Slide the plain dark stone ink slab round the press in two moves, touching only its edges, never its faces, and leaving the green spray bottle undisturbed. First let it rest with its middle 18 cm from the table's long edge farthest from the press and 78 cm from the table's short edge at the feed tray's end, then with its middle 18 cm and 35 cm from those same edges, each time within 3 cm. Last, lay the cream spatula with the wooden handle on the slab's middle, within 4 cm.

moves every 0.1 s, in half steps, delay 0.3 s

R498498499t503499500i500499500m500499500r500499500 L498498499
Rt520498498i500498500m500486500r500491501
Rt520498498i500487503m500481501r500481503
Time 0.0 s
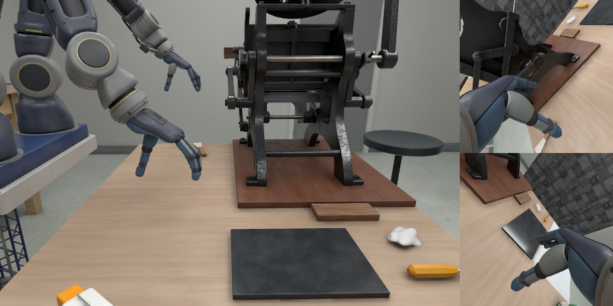C518 R472553383500600500600500501081t513490603i518589604m503590605r489590602e408436399 L461529509500600500400500499081t513510603i518411604m503411605r489410602e382428482

Rt519499498i501481503m500483501r499481502 L497498501
Rt515500497i500481502m500486500r500482500
Rt515501496i500484500m500486499r500484498
R499498502t517501494i499488499m500487499r501488498
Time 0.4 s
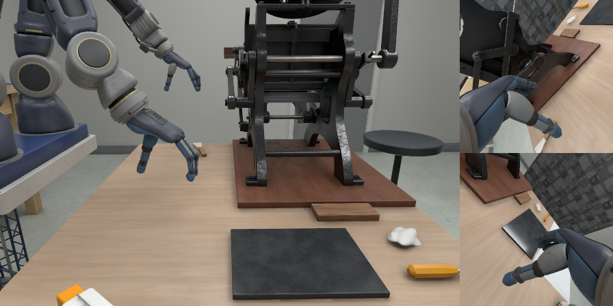C518 R472553383500600500600500501078t530488602i518582606m503575606r489577604e408436398 L461529509500600500400500499081t513510603i518411604m503411605r489410602e382428482

Rt517501493i500490498
Rt516501493r500497499
Rt515502493i500497499
Rt515503491
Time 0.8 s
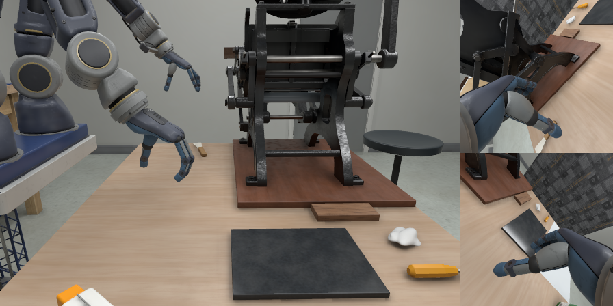C518 R472553384500600500600500501058t549489597i518561607m503559605r490559603e408436399 L461529509500600500400500499081t513510603i518411604m503411605r489410602e382428482

Rt516505489
Rt515505488
Rt514505488
Rt512505488
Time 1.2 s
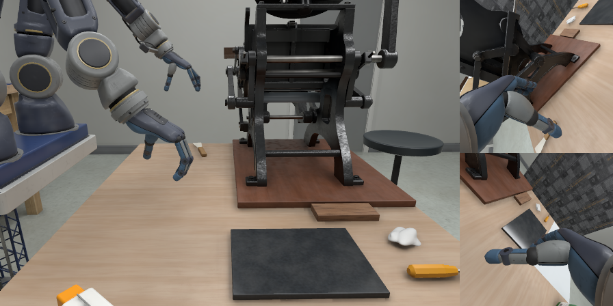C518 R472553384500600500600500501053t568491587i518557605m503557605r489557602e408436399 L461529509500600500400500499081t513510603i518411604m503411605r489410602e382428482

Rt511505487
R496498498t511507486
Rt510507485
Rt508507485
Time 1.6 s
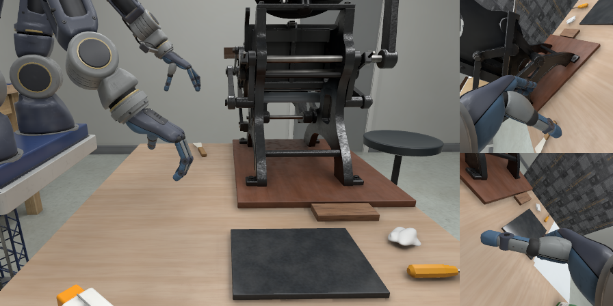C518 R472553384500600500600500501047t586497572i518557605m503557605r489557602e408436399 L461529509500600500400500499081t513510603i518411604m503411605r489410602e382428482

R497496501t507508484
Rt506508484
R502500501
R515506500501500498500
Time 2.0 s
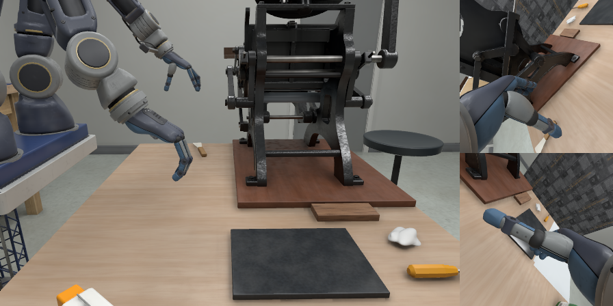C518 R472553383500600500600500501039t596505556i518557605m503557605r489557602e408436399 L461529509500600500400500499081t513510603i518411604m503411605r489410602e382428482

R532510497500500496500
R554518496501500494500
R572524495501500492500
R586528494502500490500
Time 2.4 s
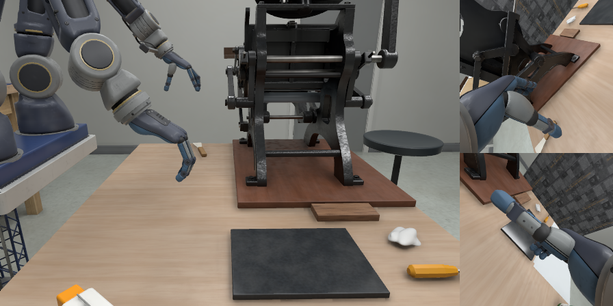C518 R473553384500600500600500501032t602512541i518557605m503557605r489557602e409437399 L461529509500600500400500499081t513510603i518411604m503411605r489410602e382428482

R593530493503500488500e567552488
R597532493503500488500e566556486
R597532493501500487500e562560488
R596532495501498487500
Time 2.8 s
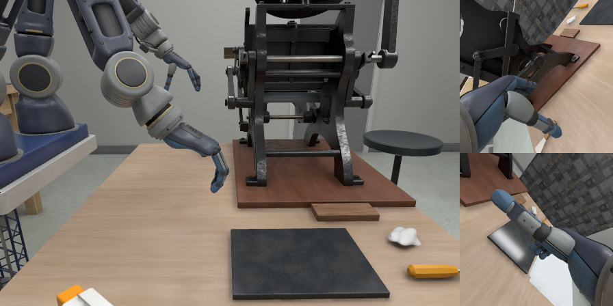C518 R488558383506600501600494501031t602513540i518557605m503557605r489557602e421444398 L461529509500600500400500499081t513510603i518411604m503411605r489410602e382428482

R595532492500500489500
R597532493500500489500
R596532495503500488500
R597532493503500488500e545576478
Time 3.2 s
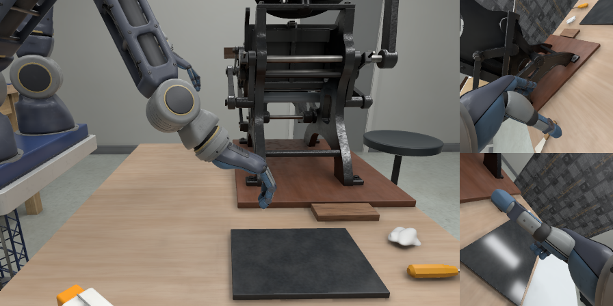C518 R512566381515599503599485501031t602513540i518557605m503557605r489557602e434457395 L461529509500600500400500499081t513510603i518411604m503411605r489410602e382428482

R595532492501500487500e542582475
R595532492501500487500
R597532493501500487500
R599532494503498488500
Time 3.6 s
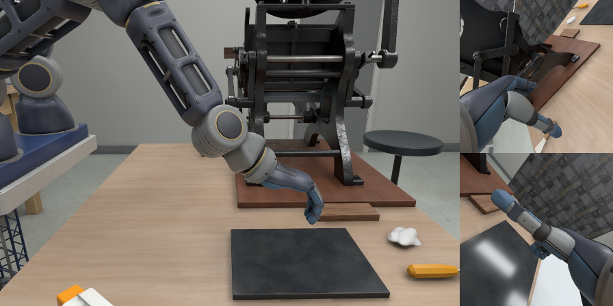C518 R534574380522597505598478501031t602513540i518557605m503557605r489557602e445472392 L461529509500600500400500499081t513510603i518411604m503411605r489410602e382428482

R594534496502498490500e521620457
R578534491500502489500
R561536490500502489500
R538538497
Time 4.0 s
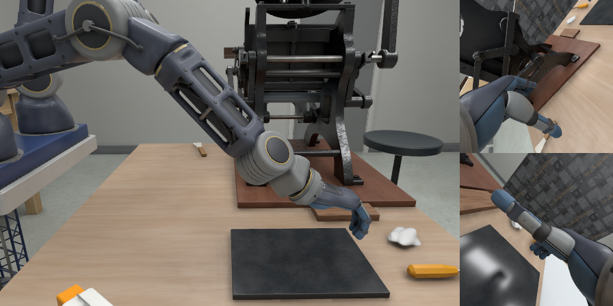C518 R555581379529595507596471501031t602513540i518557605m503557605r489557602e452492386 L461529509500600500400500499081t513510603i518411604m503411605r489410602e382428482

R517534501
R505518502
hold
hold
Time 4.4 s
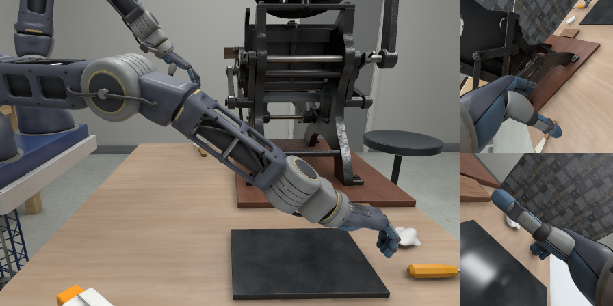C518 R566589378534594507594466501031t602513540i518557605m503557605r489557602e455515385 L461529509500600500400500499081t513510603i518411604m503411605r489410602e382428482

hold
R497500501
R497504501
R498508499
R498510499
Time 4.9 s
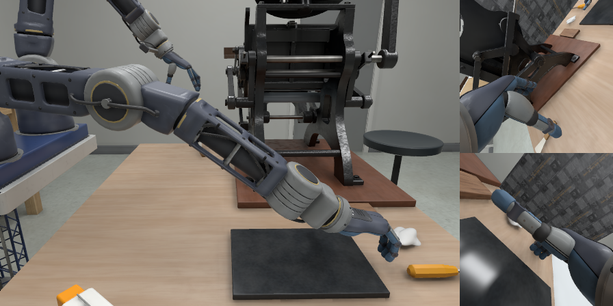C518 R567591378534594507594465501031t602513540i518557605m503557605r489557602e455519386 L461529509500600500400500499081t513510603i518411604m503411605r489410602e382428482

R497508501
R497508501
R498510499
R497510501
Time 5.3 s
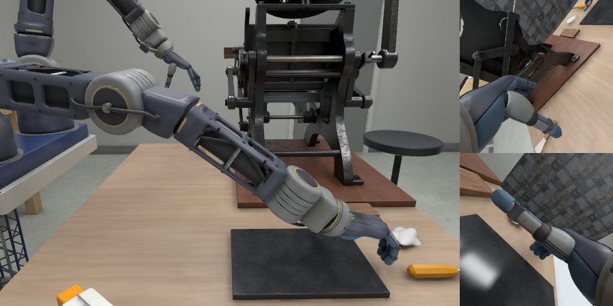C518 R567593378534594507594466500031t602513540i518557605m503557605r489557602e455521386 L461529509500600500400500499081t513510603i518411604m503411605r489410602e382428482

R497508501
R498508499
R498510499
R497510501
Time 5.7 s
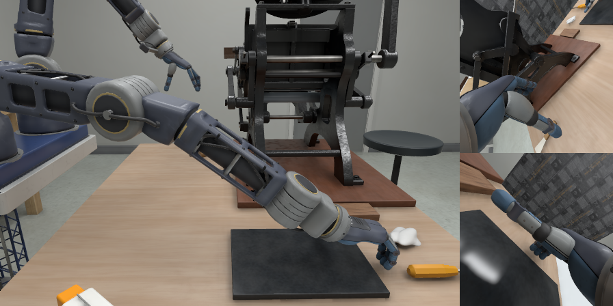C518 R567596378534594507594466501031t602513540i518557605m503557605r489557602e455524386 L461529509500600500400500499081t513510603i518411604m503411605r489410602e382428482

R497508501
R497498501
Rm500501501
Rm500502502
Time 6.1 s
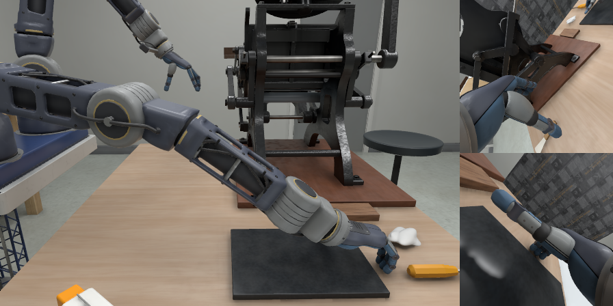C518 R567598378535594507594465501031t602513540i518557605m503556605r489557602e455527387 L461529509500600500400500499081t513510603i518411604m503411605r489410602e382428482

Rm500501501
hold
hold
R495500498m500501500
R485502495m500500499
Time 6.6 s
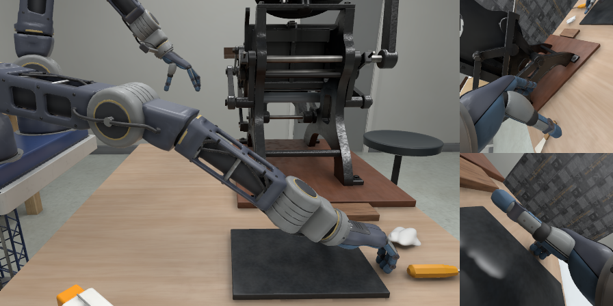C518 R567597378535594507594465501031t602513540i518557605m503557606r489557602e455527387 L461529509500600500400500499081t513510603i518411604m503411605r489410602e382428482

R476502500
R469500506502500501500m500497498
R466500511m500495498
R463500510m500493499
R447500511499498502500m500492500
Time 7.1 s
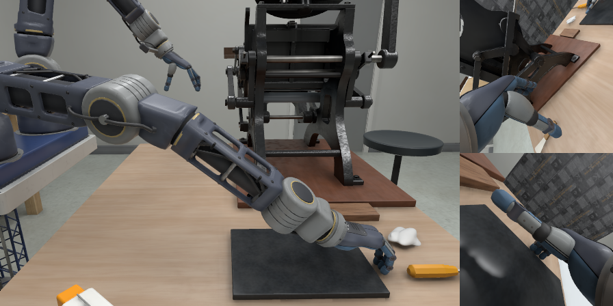C518 R565598377535594507594465500032t602513540i518557605m503559605r489557602e454523383 L461529509500600500400500499081t513510603i518411604m503411605r489410602e382428482

R425500515i500493499m501488499r501494499
R408502514i500490498m501487498r502489497e503422552
R402502513499502502500m501487497e503432563
R398504513e500444564
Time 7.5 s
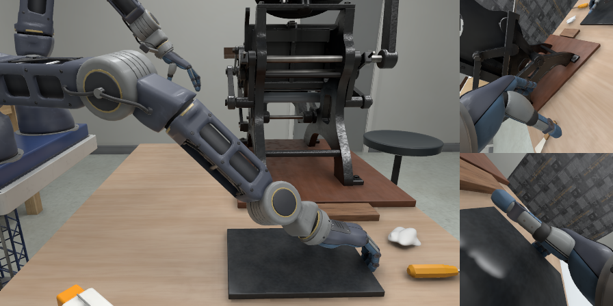C518 R557598380534594508594465501035t602513540i518561606m503561606r489562603e455512383 L461529509500600500400500499081t513510603i518411604m503411605r489410602e382428482

R397504515501502503500m500491497r500493498e497454560
R396504517m500493498r500495499
R398504518m500494498e495468541
R398504518e496476544
